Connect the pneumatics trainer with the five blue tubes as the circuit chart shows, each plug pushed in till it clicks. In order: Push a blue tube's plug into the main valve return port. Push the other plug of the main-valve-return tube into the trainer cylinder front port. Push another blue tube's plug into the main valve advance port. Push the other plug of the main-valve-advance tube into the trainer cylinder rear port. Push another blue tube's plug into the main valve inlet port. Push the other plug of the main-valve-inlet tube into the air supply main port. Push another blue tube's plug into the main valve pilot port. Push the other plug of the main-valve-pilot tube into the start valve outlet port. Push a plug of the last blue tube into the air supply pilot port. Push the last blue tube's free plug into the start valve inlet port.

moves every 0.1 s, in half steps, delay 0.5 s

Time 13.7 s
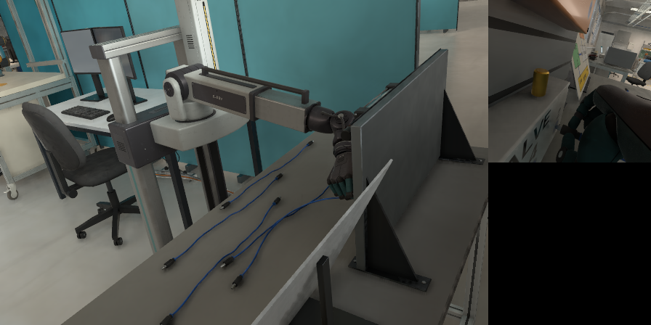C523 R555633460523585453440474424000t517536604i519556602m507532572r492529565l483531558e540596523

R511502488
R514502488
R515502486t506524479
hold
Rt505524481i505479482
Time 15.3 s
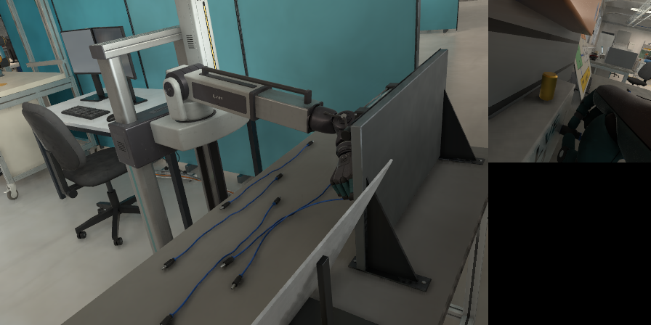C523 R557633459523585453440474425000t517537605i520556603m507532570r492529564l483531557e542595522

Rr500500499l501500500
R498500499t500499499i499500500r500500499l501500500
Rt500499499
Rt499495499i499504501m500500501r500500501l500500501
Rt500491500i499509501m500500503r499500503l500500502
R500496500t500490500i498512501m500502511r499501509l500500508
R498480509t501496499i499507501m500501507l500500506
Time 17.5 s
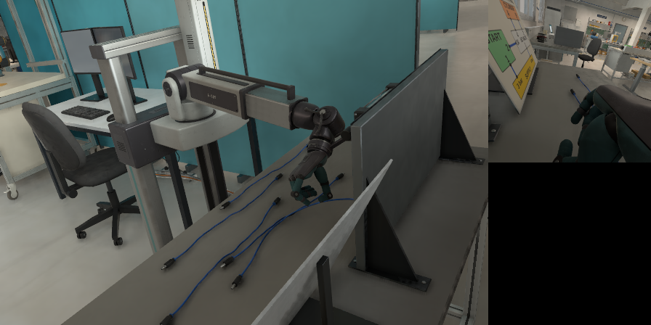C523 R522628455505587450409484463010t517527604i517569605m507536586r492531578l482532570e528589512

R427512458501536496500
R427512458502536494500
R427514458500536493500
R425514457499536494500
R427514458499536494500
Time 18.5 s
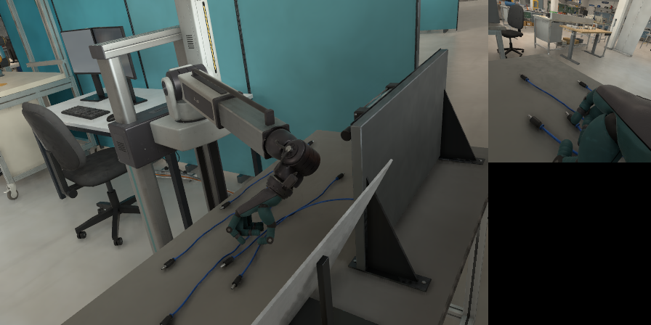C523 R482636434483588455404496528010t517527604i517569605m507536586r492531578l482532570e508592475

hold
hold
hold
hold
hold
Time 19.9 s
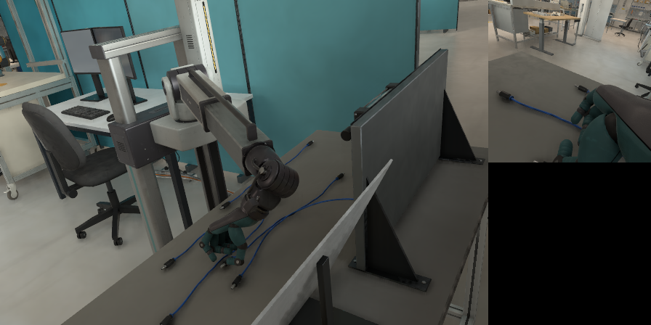C523 R469638427478588459412500548010t517527604i517569605m507536586r492531578l482532570e498593461

hold
hold
hold
hold
hold
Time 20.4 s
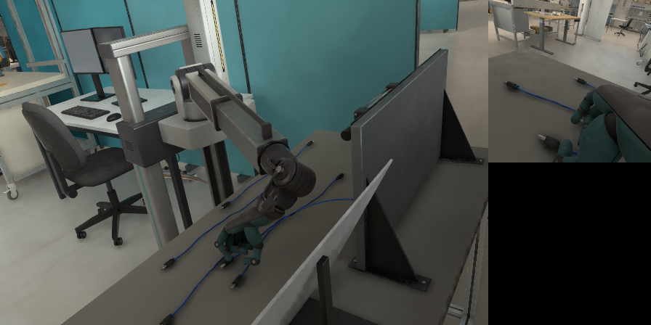C523 R481638426477588459412500548010t517527604i517569605m507536586r492531578l482532570e511593459

hold
hold
R487514490500502500500
R473530483
R471538479500502500500
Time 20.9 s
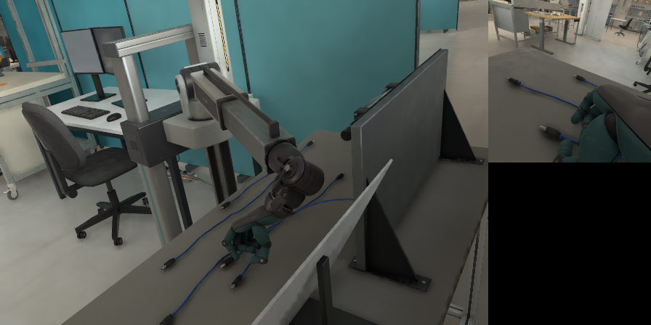C523 R482638426478588459412500548010t517527604i517569605m507536586r492531578l482532570e511593459

R478536483500502500500
R487532488
R493528492
R498516496
Ri500500501
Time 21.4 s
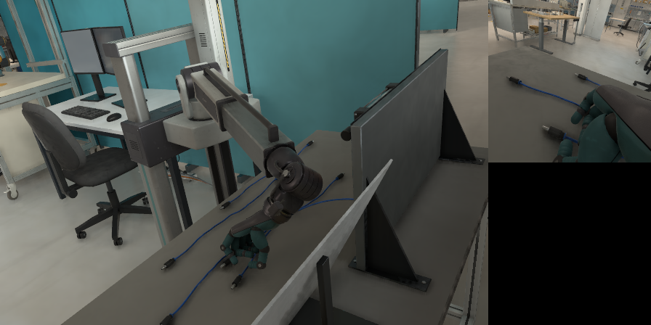C523 R478642423477588459413500549010t517527604i517569605m507536586r492531578l482532570e508597456

hold
hold
R501508498t500503500i500498501
Rt500505500i500497501
Ri500497501
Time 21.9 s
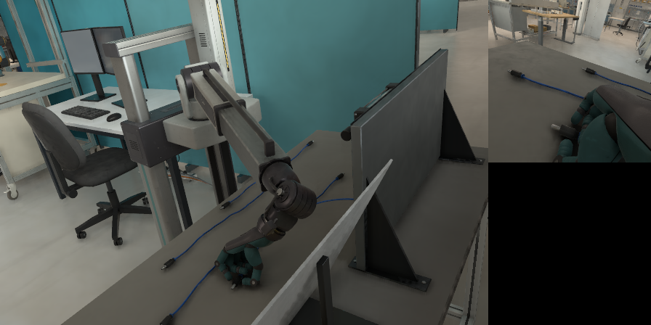C523 R476648421477588459413500549010t518527604i518568604m507536586r492531578l482532570e506602454

Ri500497501
Rt499502500i500496500
hold
Rt499502500i500496500
Rt499503501i500496500
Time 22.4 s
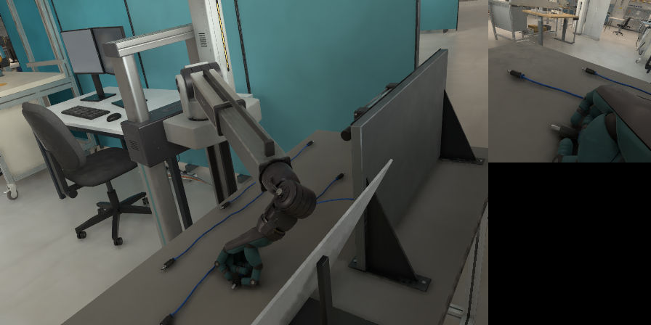C523 R476648421477588459413500549006t518530604i518566604m507537586r492531578l482532570e506602454

hold
Rt499500501i500500501
Rt499502499i500497499m500499499r500500499l500500499
Rt499506498i501494497m500498496r500499496l501499497
Rt500508497i502492496l502499496
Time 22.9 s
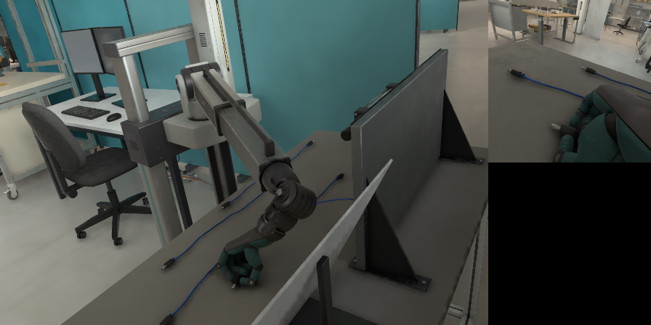C523 R476648421477588459413500549000t519533603i519560603m507537586r492531578l482532570e506602454

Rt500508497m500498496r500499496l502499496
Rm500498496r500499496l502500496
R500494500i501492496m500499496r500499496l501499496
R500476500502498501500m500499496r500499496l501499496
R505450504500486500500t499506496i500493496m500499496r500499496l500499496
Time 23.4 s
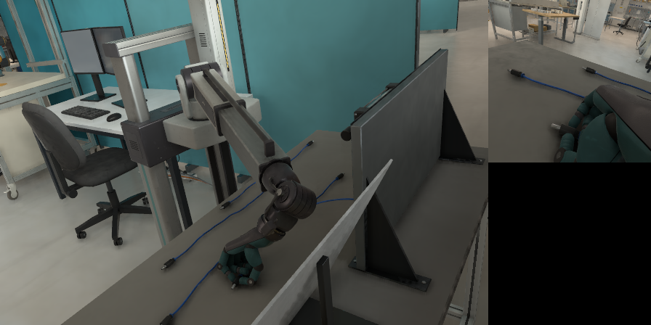C523 R476648421477588459413500549000t519535603i519558603m507535584r492531576l482532568e506602454

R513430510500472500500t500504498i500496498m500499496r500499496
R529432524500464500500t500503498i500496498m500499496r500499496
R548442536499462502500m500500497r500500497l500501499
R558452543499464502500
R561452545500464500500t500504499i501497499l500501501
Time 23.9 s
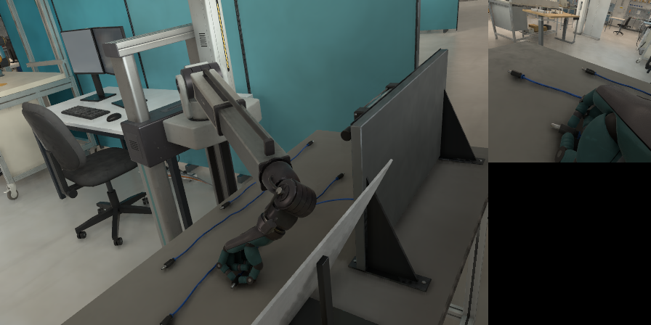C523 R476645421478588459412500548000t518536604i520558604m507533578r492529571l484530562e506598456

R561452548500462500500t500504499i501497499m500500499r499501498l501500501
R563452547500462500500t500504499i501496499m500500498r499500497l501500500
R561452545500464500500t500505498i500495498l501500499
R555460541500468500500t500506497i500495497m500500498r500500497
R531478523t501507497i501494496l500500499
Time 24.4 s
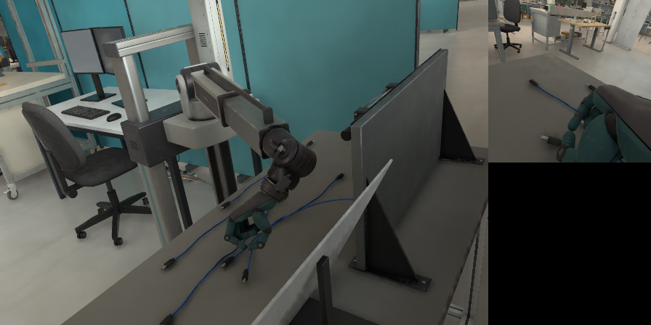C523 R487629429491588454402500518000t518539602i520554602m507532573r492528567l483531558e511584475

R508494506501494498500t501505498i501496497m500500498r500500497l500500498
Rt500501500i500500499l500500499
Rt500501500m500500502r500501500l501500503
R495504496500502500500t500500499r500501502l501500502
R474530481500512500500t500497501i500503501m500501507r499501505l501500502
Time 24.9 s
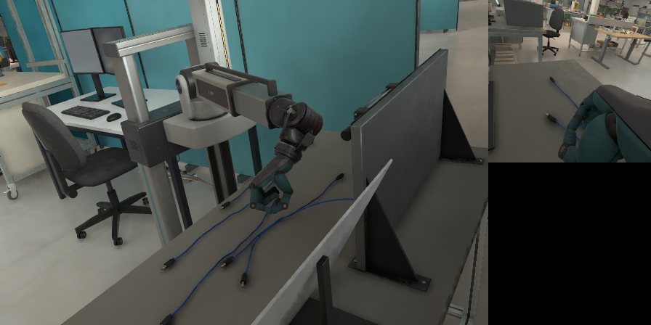C523 R502618441506588454401499487000t518541602i520552602m507532571r492529565l483531557e516575493

R449558465500522500500t500490502i499511503m500501506r499501507l500501506
R436572455500528500500t500488501i498515504m499503511r499502511l499501509
R436570455500530500500t500488501i498513502m500502507
R443564460500526500500t500493501m500501504r500500505
R452554467500522500500t500497500m500501503r500501502l500501505
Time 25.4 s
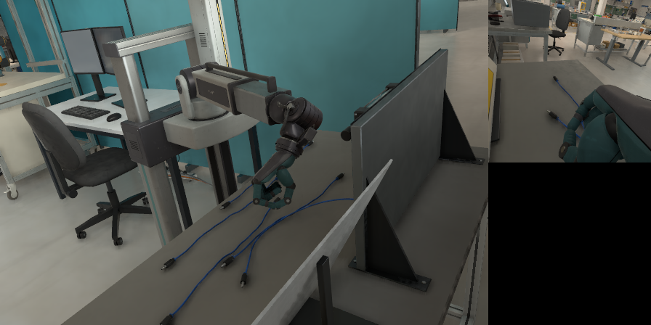C523 R502618440506588454401500487000t518541603i520553602m507532572r492529565l483531558e515577491

R473530483m500501503
hold
R500500500m500501503
hold
hold
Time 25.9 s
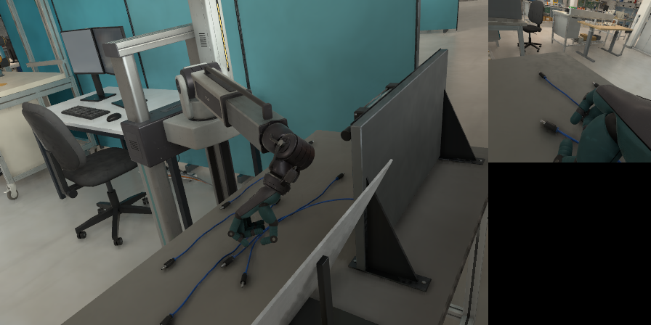C523 R486635430495588453401501511010t518527605i518569605m507535583r491531577l482532567e507591475

Rl500500501
R496506492500504500500
R490522480500506500500
R486532472500506500500
R487536473500506500500
R490534480
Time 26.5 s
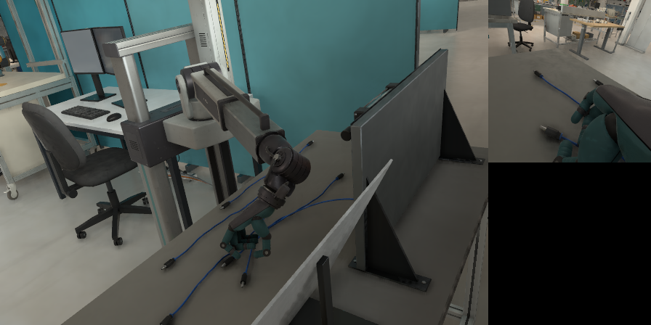C523 R483638428494588454401500514011t518526604i518570605m507536587r491532578l482532570e506593474

R494530488
R498522493
hold
hold
R503506500500508500500t500503499i500499500m500500499r500499499
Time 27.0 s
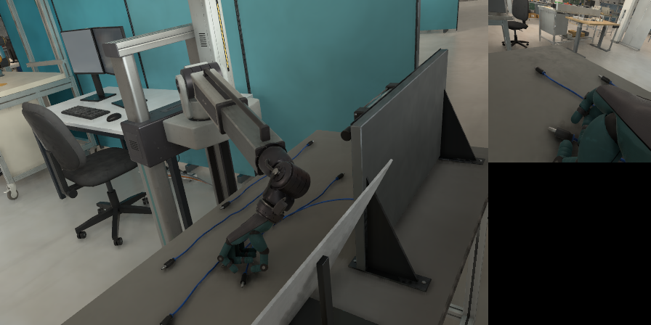C523 R480646423492588454402501519011t518526604i518570605m507536587r491532578l482532570e505599467

R503506500500516500500t500506498i500496499m500499496r500499496l501500497
R503506500500512500500t501509497i501493498m500498496l502499496
Rt500507498m500498496r500499496
Rt500505499i500495499m500498496r500499496l502500496
R501502498t500504499i500496499m500498496r500499496l501499496
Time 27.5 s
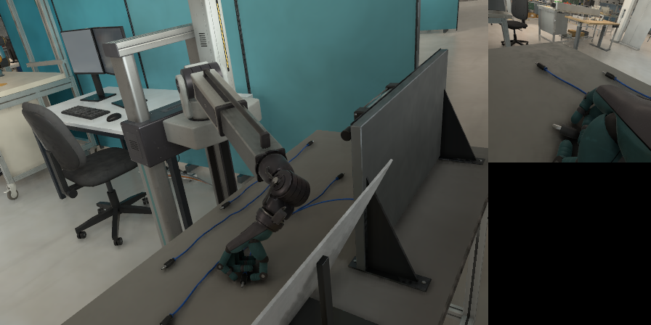C523 R480648422490588454402500521010t518527604i518569604m507536587r491532578l482532570e505602465

Rt500504499i500496499m500499496r500499496l501499496
Rt500505499i501496499m500499496r500499496l501499496
Rm500499496r500499496l501500496
Rt500505499i501495499m500499496r500499496
Rm500499496r500499496
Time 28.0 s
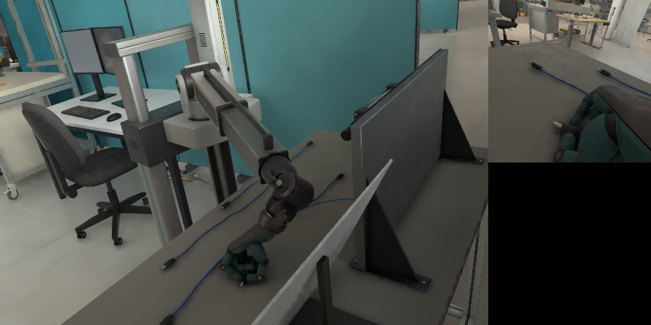C523 R480648422488588454403500526000t518536602i519561602m507533580r492530573l483531564e506602464

Rt500507498i501493498m500500496r500500496l500501498
Rr500500496
Rm500500497
R501496498t500508497m500501498r500500497
R501480498
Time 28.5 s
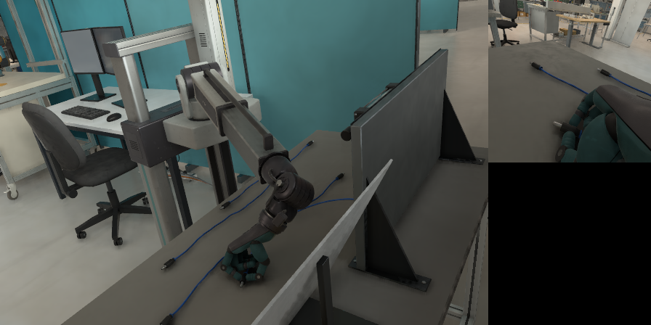C523 R480648422488588454403500526000t518537602i519560603m507532574r492529568l484530559e506602464

R505458504500490500500t500506497i500494497
R515432514500476500500t500503498i500497498
R531418525500466500500m500500501l501500502
R552428541500464500500m500500502r500501499
R566438552499462502500r500501500l501500503
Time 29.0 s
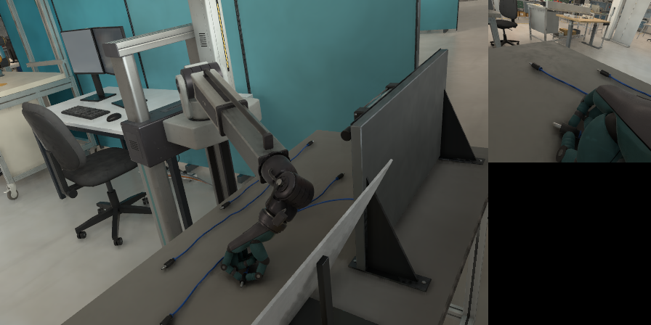C523 R480647422488588454404500526000t518538603i519560604m507533570r492529565l483531556e506600464

R571442555499462502500
R571442555500462500500t501504498m500500501
R571440555500462500500t501505498i501495498m500500499r499500498l500500501
R571442555500462500500t501506497l501500500
R571442555500462500500i501494497r500500497
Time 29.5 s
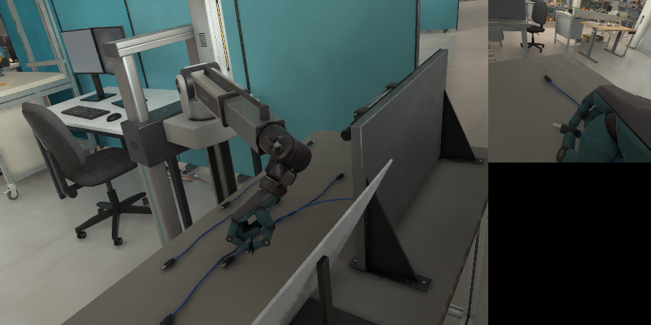C523 R490629430501588453400500498000t517537603i519560604m507533571r492529565l483531557e509585480

R569442554501464498500t501507496i501493496m500500499
R569444554501464498500l500500499
R572442554501462498500t501508496i501493496
R572442554500462500500r499500498
R570444550498462499500
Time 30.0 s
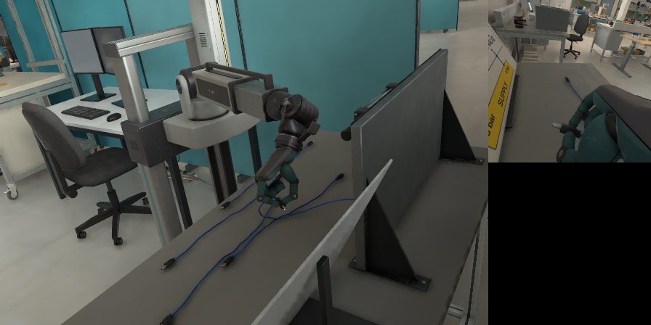C523 R510613445516588456407499464000t518537603i519560604m507533571r492529565l483531557e515572502

R573448546500462497500
R567462524501466498500
R554490491500476500500
R537508470500486500500
R517510478501492498500
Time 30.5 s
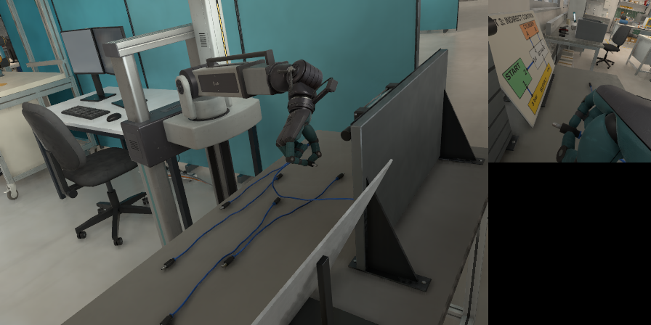C523 R529598459530588464424499435000t518538603i519560603m507533570r492529564l483531556e520559518

R503502492
Rt501507496i501494497l501500501
Rt501504498i501496499
Ri501497499m500500501l501500502
Rm500500502r500501500l501500503
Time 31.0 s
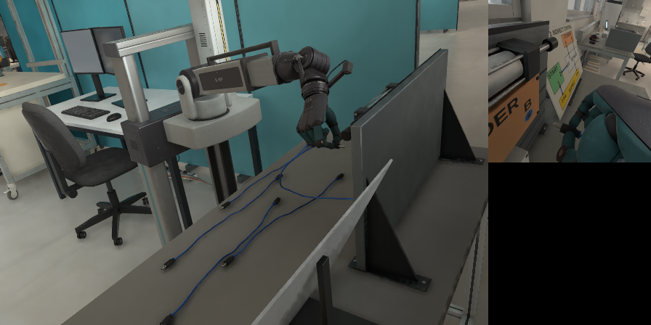C523 R542594460536588471438500422000t518538603i519560603m507533570r492529564l483531556e524556518

R498502496m500500503r500500501
Rl501500503
hold
R498500499
hold
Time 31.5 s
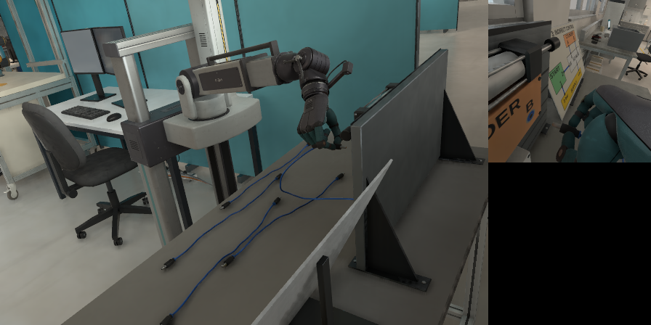C523 R541594460537588471438500422000t518538604i519560604m507533571r492529564l483531557e524556518

hold
R501500498
hold
R506500495
R521500486
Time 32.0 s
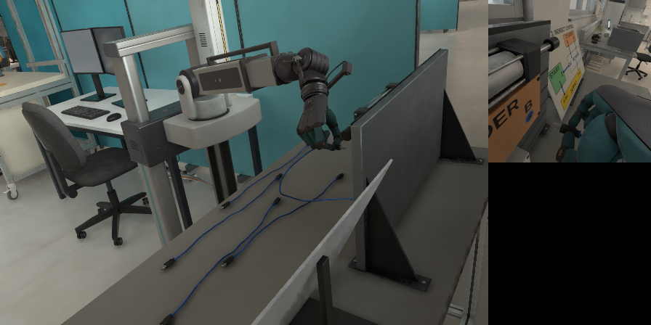C523 R541594459537588471438500422000t518537604i519560604m507533573r492529566l483531558e523556518

R533500479
R535500476
R528500479
R519500484
R512500491
hold
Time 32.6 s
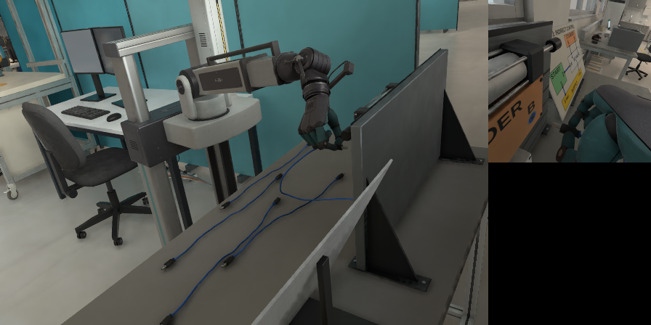C523 R544594458537588471438500422000t518537604i519560604m507533573r492529566l483531558e527556515

Ri500496498m500500501
Rt501505498m500500499
Rt501504498r500500498
Rm500501500
Rm500500501r500500499
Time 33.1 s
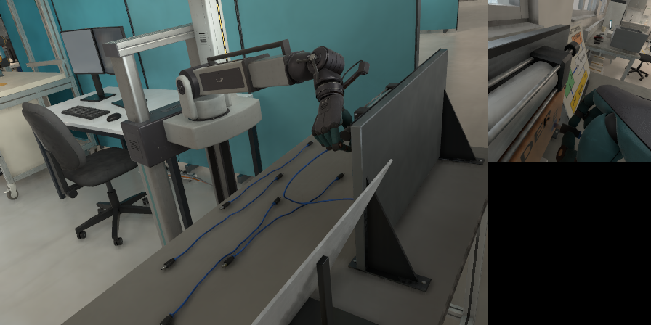C523 R549594454537588471438500422000t518538603i519560604m507533573r492529566l483531558e531556512

Rl501500502
R502500497t501508496i501493496m500500501r499500500
Rt502512493i502489493r499500498l501500501
R504502495t502514492i503487492m500500498l501500500
R505502494t503516490i503485491r500500496l500500499
